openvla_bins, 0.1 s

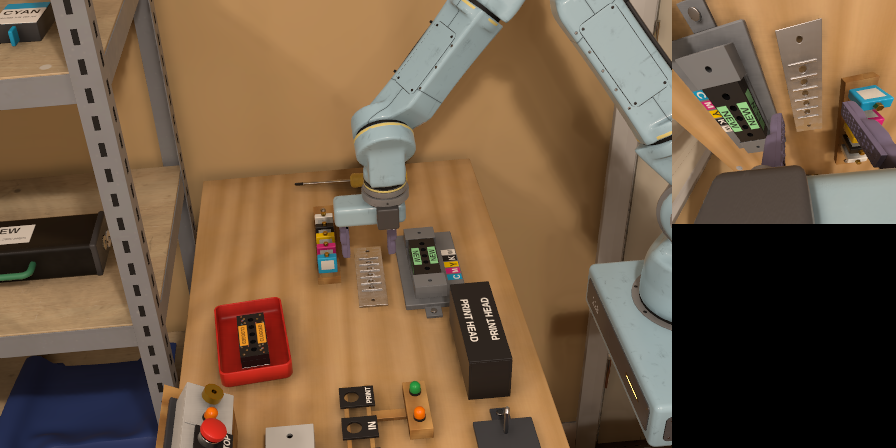R 79 33 1406, 6 82 57, -100 8 0, 58. Base. Camera 1755, -7 -82 -57

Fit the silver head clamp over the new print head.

128 132 131 128 128 128 204 128 128 128
